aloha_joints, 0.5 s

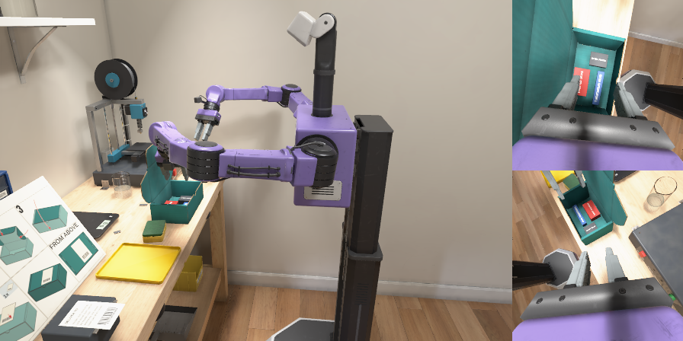R joints 123 75 63 100 106 78 -73, 528 -286 224, 23 59 -77, 94 -35 1, 30. L joints 96 19 84 77 90 78 -59, 560 -42 151, 0 -44 -90, -100 0 0, 63. Torso joints 784. Base. Camera 121 1158 670, 11 -92 -37, -99 -12 -1
[1.681, 0.335, 1.470, 1.335, 1.564, 1.363, -1.025, 0.67, 2.139, 1.300, 1.100, 1.754, 1.856, 1.354, -1.273, 0.32, 0.784, 0.000, 0.000, 0.000]

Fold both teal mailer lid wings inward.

[1.794, 0.652, 1.475, 1.398, 1.634, 1.572, -1.331, 0.32, 2.006, 0.786, 1.102, 1.213, 1.928, 1.577, -1.678, 0.32, 0.784, 0.000, 0.000, 0.000]
